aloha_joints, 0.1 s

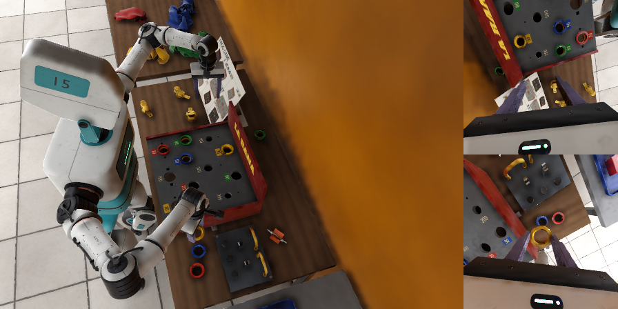R joints 123 44 -121 117 -72 74 85, 399 -196 209, 1 -1 -100, -36 -93 1, 57. L joints 126 69 -103 104 -73 107 -44, 400 370 330, 0 0 -100, -99 -17 0, 80. Torso joints 360. Base. Camera 471 -649 1400, 3 56 -83, 100 3 6
[2.191, 1.201, -1.796, 1.814, -1.268, 1.862, -0.773, 0.62, 2.148, 0.770, -2.116, 2.040, -1.265, 1.299, 1.481, 0.45, 0.360, 0.000, 0.000, 0.000]

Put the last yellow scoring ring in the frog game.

[2.191, 1.202, -1.796, 1.814, -1.267, 1.862, -0.774, 0.62, 2.147, 0.636, -2.069, 2.123, -1.235, 1.238, 1.678, 0.37, 0.360, 0.000, 0.000, 0.000]
